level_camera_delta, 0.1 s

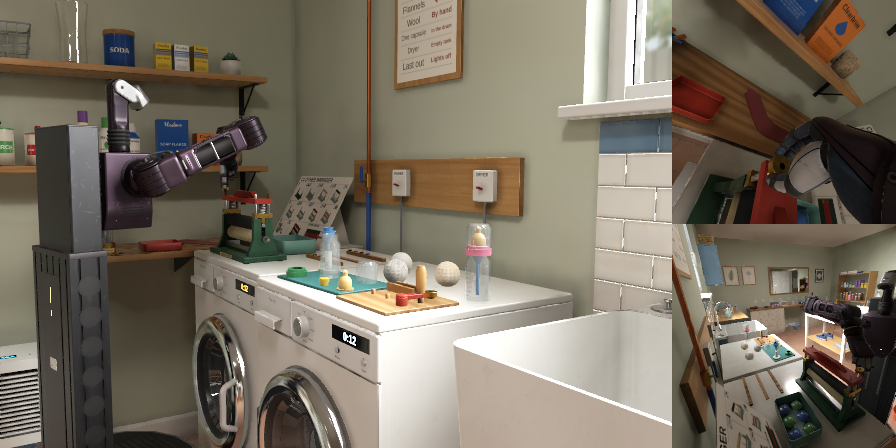R -395 71 2208, 0 100 -1, -17 1 98, 22, tips 13 22 105, 19 55 105, 5 58 106, -8 35 48, -18 35 44. Base. Camera 1157, 0 9 100, 100 0 0

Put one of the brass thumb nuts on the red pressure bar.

R500510500500500500485t500505499i500499500m500496498r500500501l501500501 B500500500
